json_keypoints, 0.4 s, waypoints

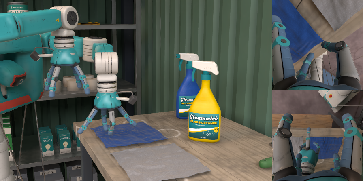R 413 -69 1075, 0 0 -100, 0 100 0, 126, tips 0 -73 123, 72 0 123, 0 72 123, -72 0 123. L 523 -13 940, 0 1 -100, 71 -70 -1, 28, tips 0 21 123, 90 0 114, 0 -21 123, -90 0 114. Camera 996 -903 1278, -38 90 -21, 92 39 -1
{"right": {"points": [413.0, -69.0, 1194.9, 412.9, -142.0, 1074.9, 412.7, 4.1, 1074.9], "thumb": [0.0, -72.5, 123.2], "index": [72.4, 0.0, 123.3], "middle": [0.0, 72.4, 123.3], "ring": [-72.4, 0.0, 123.3]}, "left": {"points": [523.5, -13.9, 1059.7, 540.1, -30.0, 939.6, 506.1, 3.6, 939.9], "thumb": [0.0, 20.6, 122.8], "index": [90.0, 0.0, 113.8], "middle": [0.0, -20.6, 122.9], "ring": [-90.0, 0.0, 113.8]}}

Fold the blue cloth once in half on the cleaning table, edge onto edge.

{"right": {"points": [412.9, -69.1, 1194.8, 412.9, -142.1, 1074.8, 412.6, 4.0, 1074.9]}, "left": {"points": [520.9, -14.5, 1013.9, 536.6, -31.4, 893.7, 503.7, 3.7, 894.1], "thumb": [0.0, 20.7, 122.8], "index": [92.9, 0.0, 111.2], "ring": [-92.9, 0.0, 111.2]}}
